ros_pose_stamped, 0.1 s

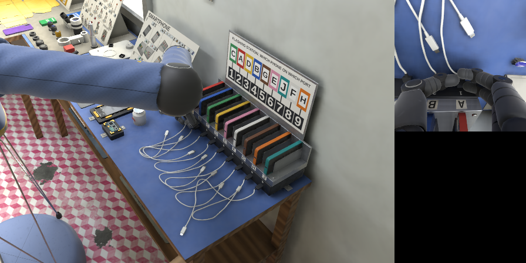R 778 -239 23, 27 10 -96, -4 99 9, 1, tips 0 -13 158, 15 3 158, -15 17 163. Base. Camera 107 -1206 1001, 45 60 -66, 81 -59 1
pose: {position: {x: 0.7782, y: -0.2387, z: 0.0228}, orientation: {x: -0.015, y: 0.989, z: 0.050, w: 0.140}}
gripper: {position: 0.0009}
thumb: {thumb_x: 0.0000, thumb_y: -0.0133, thumb_z: 0.1584}
index: {index_x: 0.0152, index_y: 0.0035, index_z: 0.1585}
middle: {middle_x: -0.0152, middle_y: 0.0167, middle_z: 0.1626}
base: {forward: 0.0000, left: 0.0000, turn_left: 0.000}

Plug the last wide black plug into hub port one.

pose: {position: {x: 0.7809, y: -0.2385, z: 0.0224}, orientation: {x: -0.015, y: 0.989, z: 0.050, w: 0.139}}
gripper: {position: 0.0000}
thumb: {thumb_x: 0.0000, thumb_y: 0.0008, thumb_z: 0.1492}
index: {index_x: 0.0152, index_y: -0.0042, index_z: 0.1532}
middle: {middle_x: -0.0152, middle_y: -0.0008, middle_z: 0.1528}
